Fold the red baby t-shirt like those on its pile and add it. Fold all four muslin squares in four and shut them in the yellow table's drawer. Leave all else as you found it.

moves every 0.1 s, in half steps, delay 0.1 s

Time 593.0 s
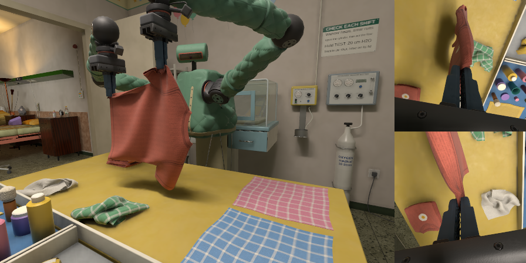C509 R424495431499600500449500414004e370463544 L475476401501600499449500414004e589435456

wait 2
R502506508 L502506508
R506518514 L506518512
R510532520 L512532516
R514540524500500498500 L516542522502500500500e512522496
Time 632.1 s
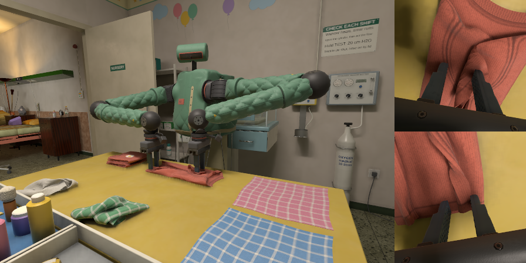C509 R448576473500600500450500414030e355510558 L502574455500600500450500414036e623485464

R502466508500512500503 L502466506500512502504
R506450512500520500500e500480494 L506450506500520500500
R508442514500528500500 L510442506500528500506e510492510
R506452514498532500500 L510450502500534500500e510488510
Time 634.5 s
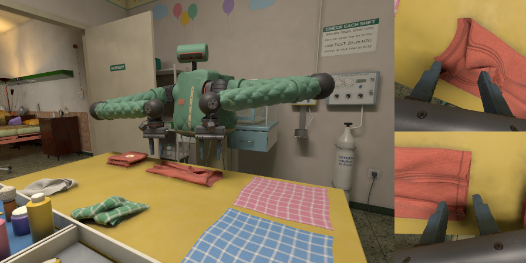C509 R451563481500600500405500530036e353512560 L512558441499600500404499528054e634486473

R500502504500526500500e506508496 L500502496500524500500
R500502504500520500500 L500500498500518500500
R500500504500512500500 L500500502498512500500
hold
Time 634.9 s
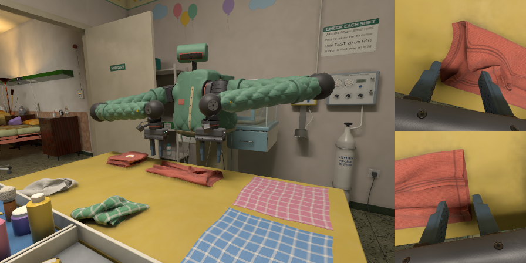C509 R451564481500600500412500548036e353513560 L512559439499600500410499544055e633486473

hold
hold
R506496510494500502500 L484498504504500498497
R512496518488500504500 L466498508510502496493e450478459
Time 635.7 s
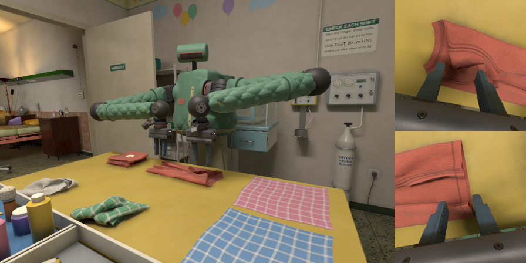C509 R455565486494599490414500551036e353513560 L502560441505599509412500548044e621481463

R520498526484500510500 L426500527514502492500e401478443
R516496520486500508500 L428500533514502494500e407482451
R512500514490500506500 L430504537512502494500
R508498508492500504500 L432500539508500494497
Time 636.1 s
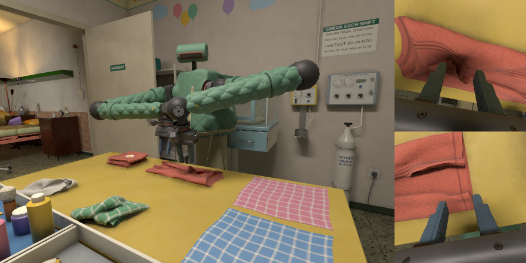C509 R459565490487597477414500551036e354511559 L487561446511597520413500550040e602476452

R506500506494500504500 L431502543508500496500
R506502506496500502500 L431504543508500496500e412494467
R504502504496500502500 L433506543508500498500e412494471
R504504504496500502500 L433504543506500498497
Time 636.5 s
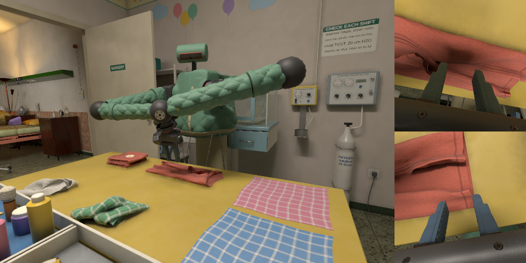C509 R460565491484595473414500551036e355511558 L473562454515595526413500550037e585474445

R504508504496500502500 L435508543504500498500
R504510502 L435512543504500498500
R502516500 L438522541e420508483
R500524500 L446532539
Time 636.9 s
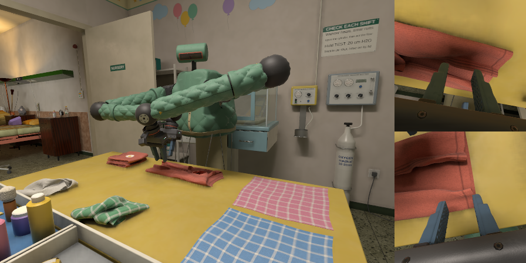C509 R461567491483594471414500551036e355512557 L458564462517594530413500550034e569474440

R498530498 L460538532
R498530496e502512502 L474540524
R500526498e502510502 L486534516
R500516500 L494524512
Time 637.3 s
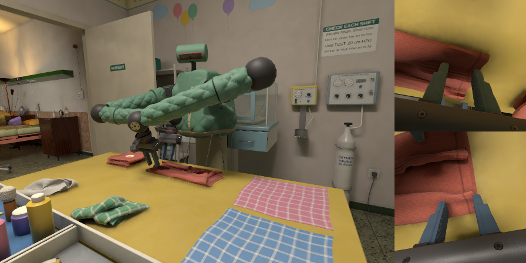C509 R461574490483594471414500551036e356515557 L450572468517594530413500550034e558476438

R500508502 L496510508
R498500502498500500497
R500498502498500500508
hold
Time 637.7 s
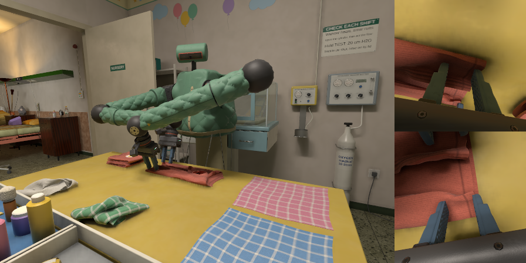C509 R461576490483594470414501551036e356516558 L449576470517594530413500550034e556477438

hold
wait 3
L500498504
R498500502 L502500504
R498502502 L502502504
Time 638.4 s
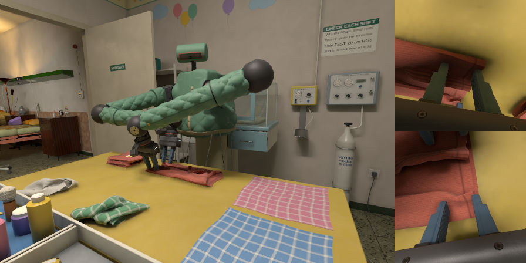C509 R461576490483594470414501551034e356516558 L449576470517594530413500550034e556477438

R498502500 L502504504
R500502500500500500494 L500504504500500500493
R500502500 L500502504
R500504502 L500502504
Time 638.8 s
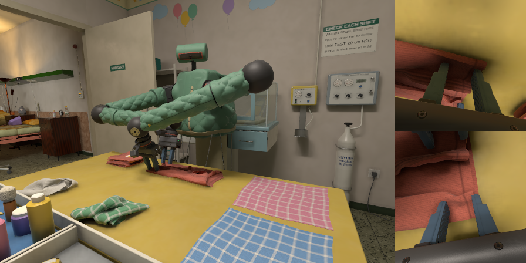C509 R461577489483594470414501551034e356516558 L449577470517594530413500550034e556478438

R498504502 L502502506
R498502502 L502502506
R498502500
R498502500500500500494 L500502502500500500495
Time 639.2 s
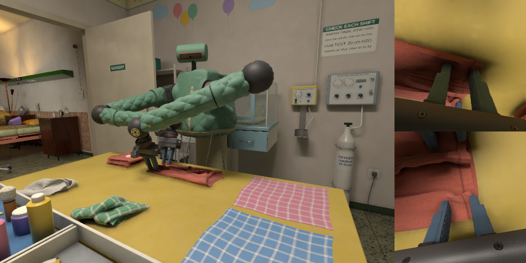C509 R460578489483594470414501551028e356517558 L449578470517594530413499550027e556478438

hold
R500502502
hold
R500504502500500500494 L500502504500500498494
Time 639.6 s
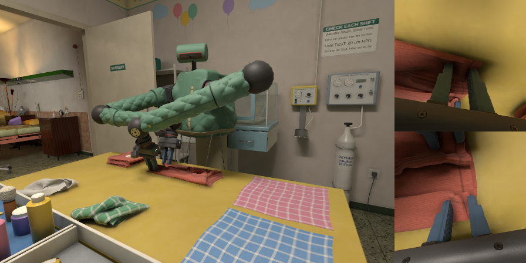C509 R460578489483594470414501551022e356517558 L449578470517594530413499550022e556479438

hold
R500502502
L502502502
R500502502500500500494 L502502502500500500494
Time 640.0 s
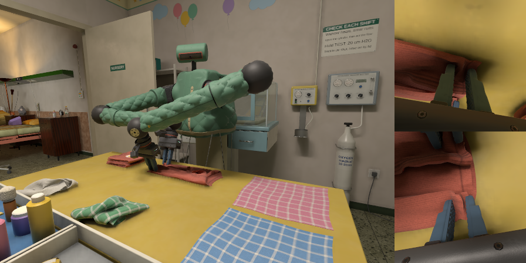C509 R460578489483594470414501551017e356517558 L449578470517594530413500550017e555479438

hold
hold
hold
R500502502500500500494 L500502502500500500494
R500502502500500500494 L500502502500500500494
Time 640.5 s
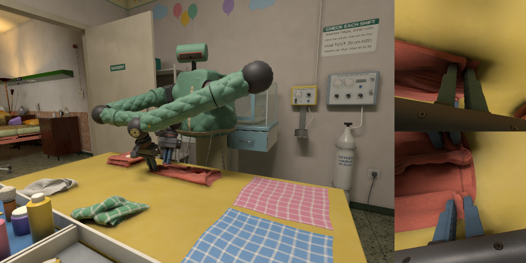C509 R460578489483594470414500551012e356517558 L449578470517594530413500550012e555479438

hold
hold
hold
hold
R500504502
hold
R500502502
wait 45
R498494504 L500494504498500500500
R496484504 L498484504
R494472506500498500500 L494470506
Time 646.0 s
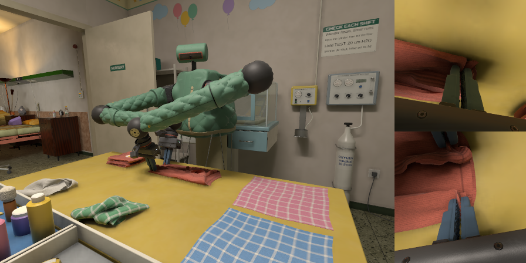C509 R460578489483594470414500551005e356517558 L449578470517594530413500550004e555479438

R492462510 L490460510498500502500
R488458514 L488456512
R486456514 L486458512
R484458516 L482460514
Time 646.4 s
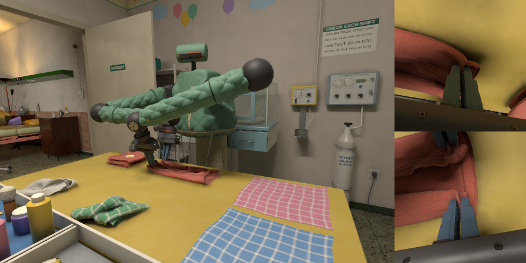C509 R458571490483594470413500550004e354514559 L447571472517594529413500550003e555476438

R480462516e480478514 L478462516e472486498
R478466518e476478518 L476464516
R476468520 L476468518
R476470522 L474470520
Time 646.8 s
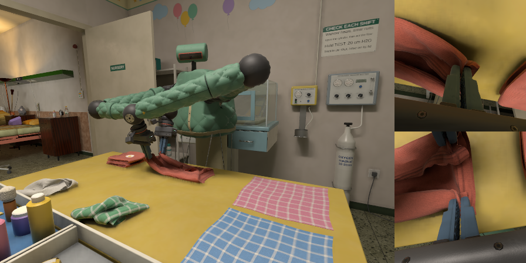C509 R454564493483594470413500550004e350508562 L443563474517594529413500550003e552472438

R474472522 L472472520
R476478520 L474476520
R478480518 L478480518
R484486514 L484486514
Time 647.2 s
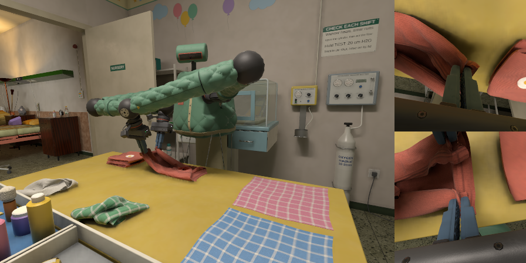C509 R449558497483594470413500550004e345506567 L437558478517594529413500550003e547470438

R490490510 L490490510
R494496508 L494494506
hold
R500498504
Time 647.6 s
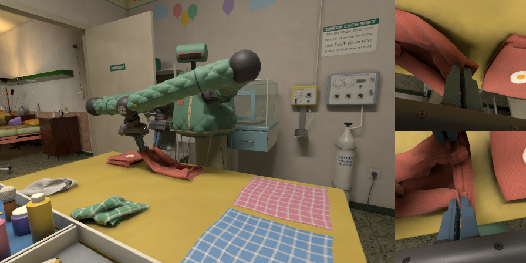C509 R447557499483594470413500550004e343505569 L435556480517594529413500550003e545469438

hold
L500498504
hold
L500498504
L500500504
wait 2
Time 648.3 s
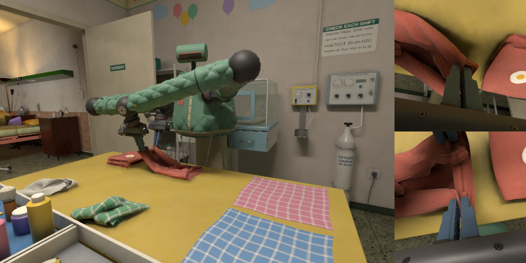C509 R447557499483594470413500550004e343505569 L435557480517594529414500550003e544469438

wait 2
R494490506 L494490506e484496500
R488482510 L488482510
R478474518 L478474514
R474472522 L470470518500502498500
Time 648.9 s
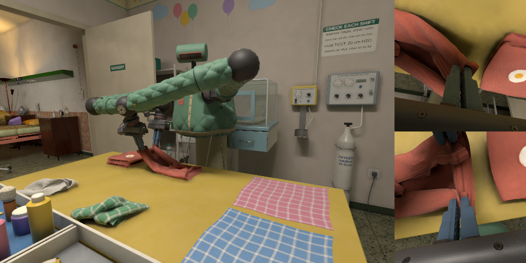C509 R445555500483594470413500550004e342504570 L434555480517594529414500550003e543468438

R468472522e472482534 L466470520
R464476524 L462476522
R462486526 L462484522
R462492524 L462492526
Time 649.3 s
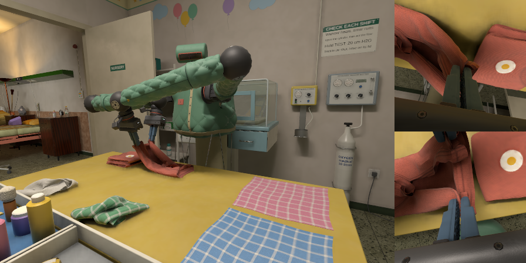C509 R439550504483594470413500550004e337500577 L427550484518594529414500551003e536466438

R462498524 L462498526e446500505
R460498526 L460500526
R458500526 L458498526
R460500526 L458500526
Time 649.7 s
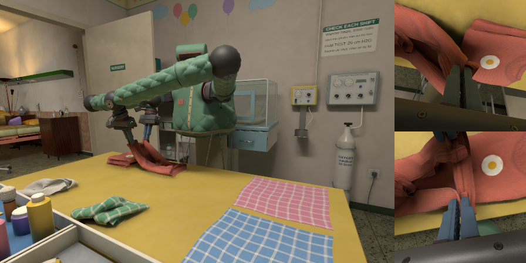C509 R431550509483594470413500550004e331499586 L419550489518594529414500551003e526465439

R460502526e475496552 L460502526
R460502526e477496552 L462502526
R462504524 L462504524
R462508524 L460506526
